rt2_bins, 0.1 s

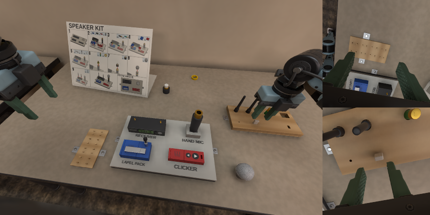R 567 -316 79, -1 1 -100, 1 -100 -1, 35. L 415 359 212, 0 0 -100, 100 0 0, 69. Base. Camera 207 10 481, 66 9 -75, 13 -99 0

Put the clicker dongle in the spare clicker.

0 129 127 128 128 128 128 173 128 128 128 128 128 128 95 128 128 128
